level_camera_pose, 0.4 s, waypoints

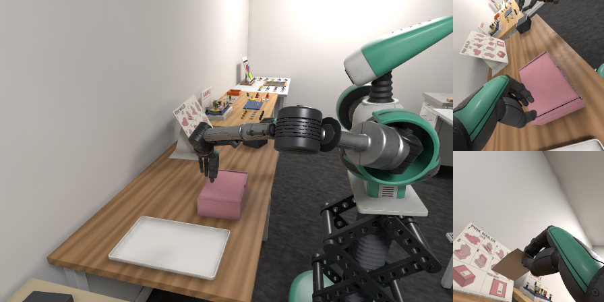R 184 475 1407, -85 24 47, -20 -97 14, 0, tips 16 41 123, 21 51 125, 4 53 125, -12 52 121, -27 49 110. L -44 487 884, 1 100 -1, -12 -1 -99, 15, tips 15 -32 125, 21 -62 125, 4 -62 126, -12 -62 121, -28 -65 109. Base. Camera 1437, 0 40 92, 100 -1 0
R546619602415524547480403514000t500500500i500500500m500500500r500500500l500500500 L489622471501600499488499401015t500500500i500500500m500500500r500500500l500500500 B500500500

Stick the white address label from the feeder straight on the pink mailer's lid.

R534619577410523538479403511000t499508497i499492497m500498498 Li500499501m500500499l500501500 B501500500
